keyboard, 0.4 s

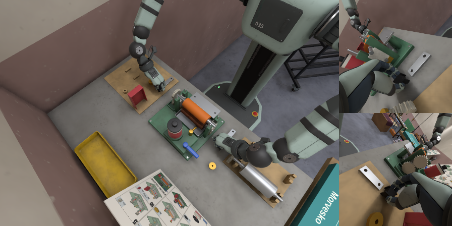R -82 684 466, -2 100 0, 69 1 -72, 18, tips 13 24 104, 20 54 105, 5 54 105, -8 36 47. L 183 691 177, -1 100 0, 69 1 -72, 18, tips 13 -25 104, 20 -55 105, 5 -55 105, -8 -35 47. Base. Camera 715, -4 90 43, 100 5 0

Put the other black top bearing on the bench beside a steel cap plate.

R> z4 thumb -1 -9 2 index 1 6 1 middle 0 5 1 L> z4 thumb -1 9 2 index 0 -5 1 middle 0 -5 1
